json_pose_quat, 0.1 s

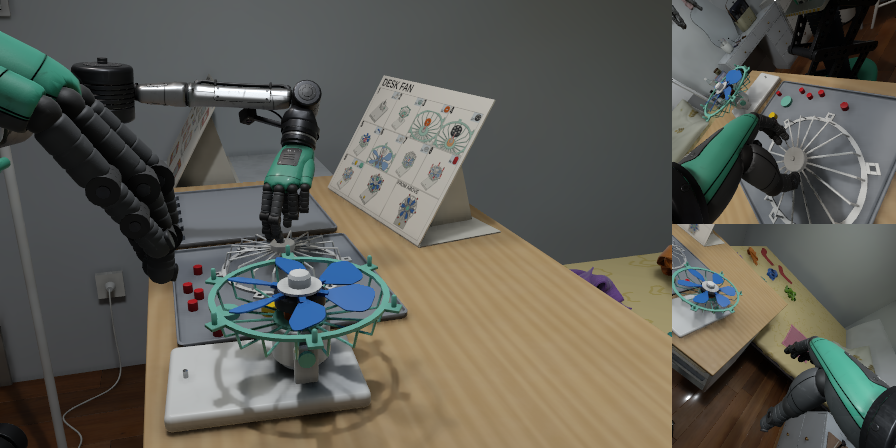R 420 -239 322, 0 0 -100, 91 42 0, 96, tips 15 -12 123, 21 106 124, 4 106 125, -13 107 122, -28 104 102. L 464 462 79, -1 1 -100, 22 98 0, 52, tips 15 -13 124, 23 -80 125, 7 -80 125, -10 -40 66, -21 -39 60. Base. Camera 574 -510 442, -2 94 -34, 100 2 -1
{"right": {"position": [0.420, -0.239, 0.322], "rotation": [0.001, 0.540, 0.841, -0.001], "gripper": 0.096, "thumb": [0.015, -0.012, 0.123], "index": [0.021, 0.106, 0.124], "middle": [0.004, 0.106, 0.125], "ring": [-0.013, 0.107, 0.122], "little": [-0.028, 0.104, 0.102]}, "left": {"position": [0.464, 0.462, 0.079], "rotation": [0.006, -0.111, -0.994, -0.002], "gripper": 0.052, "thumb": [0.015, -0.013, 0.124], "index": [0.023, -0.080, 0.125], "middle": [0.007, -0.080, 0.125], "ring": [-0.010, -0.040, 0.066], "little": [-0.021, -0.039, 0.060]}, "base": [0.000, 0.000, 0.000]}

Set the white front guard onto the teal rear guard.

{"left": {"position": [0.464, 0.462, 0.064], "index": [0.023, -0.081, 0.125], "middle": [0.007, -0.081, 0.125]}}
